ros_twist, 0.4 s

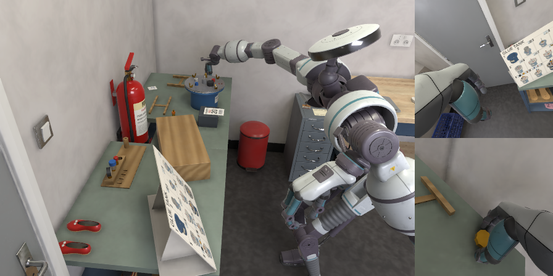R 513 -1100 25, 0 0 -100, 10 -99 0, 60, tips 21 18 153, 33 98 155, 9 98 154. L 418 593 383, 0 0 -100, -97 -26 0, 40, tips 21 -27 153, 30 -88 155, 6 -88 154. Base. Camera 721 1152 1006, -8 -83 -56, -100 7 3

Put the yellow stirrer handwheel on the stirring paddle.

right_twist: {linear: {x: 0.000, y: 0.000, z: 0.000}, angular: {x: 0.00, y: 0.00, z: 0.00}}
right_gripper: {position: 0.053}
right_thumb: {thumb_x: 0.000, thumb_y: 0.013, thumb_z: 0.000}
right_index: {index_x: 0.000, index_y: -0.011, index_z: 0.000}
right_middle: {middle_x: 0.000, middle_y: -0.013, middle_z: 0.000}
left_twist: {linear: {x: 0.000, y: 0.000, z: 0.000}, angular: {x: 0.00, y: 0.00, z: 0.00}}
left_gripper: {position: 0.041}
left_thumb: {thumb_x: 0.000, thumb_y: 0.000, thumb_z: 0.000}
left_index: {index_x: 0.000, index_y: 0.000, index_z: 0.000}
left_middle: {middle_x: 0.000, middle_y: 0.000, middle_z: 0.000}
cmd_vel: {linear: {x: 0.000, y: 0.000}, angular: {z: 0.000}}
